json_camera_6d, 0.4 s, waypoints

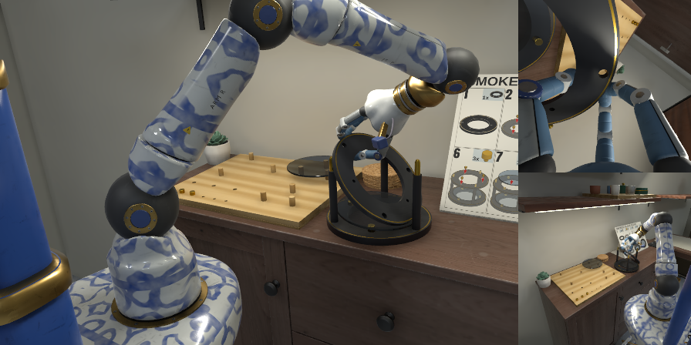R 176 -75 926, -55 35 76, -48 -87 6, 21, tips 0 -45 145, 4 3 145, -4 3 145. Base. Camera 431, -9 -94 -33
{"arm": {"position": [0.176, -0.075, 0.926], "rotation": [-0.683, 0.330, -0.652, -0.481, -0.875, 0.060], "gripper": 0.021, "thumb": [0.000, -0.045, 0.145], "index": [0.004, 0.003, 0.145], "middle": [-0.004, 0.003, 0.145]}, "base": [0.000, 0.000, 0.000]}

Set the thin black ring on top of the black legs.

{"arm": {"position": [0.175, -0.082, 0.924], "rotation": [-0.682, 0.332, -0.651, -0.489, -0.870, 0.069], "gripper": 0.046, "thumb": [0.000, 0.003, 0.123], "index": [-0.039, -0.023, 0.085], "middle": [0.040, -0.023, 0.084]}, "base": [0.000, 0.000, 0.000]}
